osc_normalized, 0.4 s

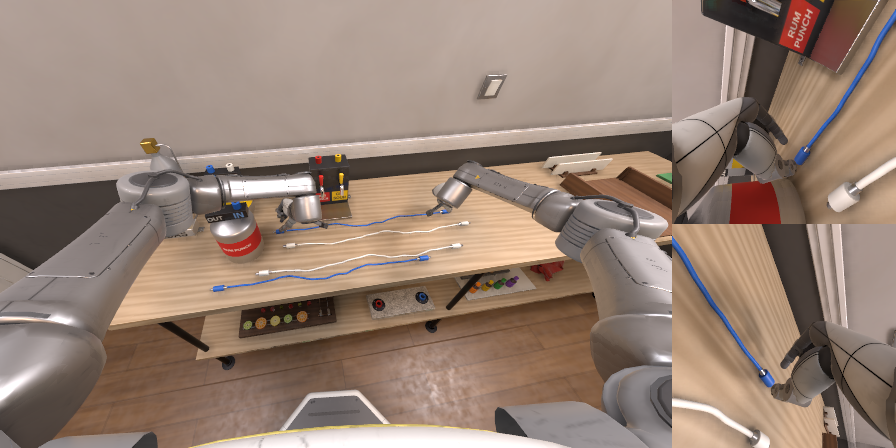R 781 -484 46, 11 -56 -82, 99 11 5, 16, tips 15 28 134, 16 73 135, 7 47 80, -10 44 71. L 713 164 48, -1 58 -82, -99 -9 -5, 16, tips 15 -28 134, 17 -73 135, 7 -47 80, -11 -43 71. Base. Camera 137 -6 663, 68 -4 -74, -5 -100 0

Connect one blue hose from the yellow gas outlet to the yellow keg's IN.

[0.002, -0.005, -0.022, 0.000, 0.000, 0.000, 0.69, 0.000, 0.000, 0.000, 0.000, 0.000, 0.000, 0.000, 0.000, 0.000, 0.000, 0.000, 0.000, -0.005, 0.016, -0.023, 0.000, 0.000, 0.000, 0.69, 0.000, 0.000, 0.000, 0.000, 0.000, 0.000, 0.000, 0.000, 0.000, 0.000, 0.000, 0.000, 0.000, 0.000, 0.000]
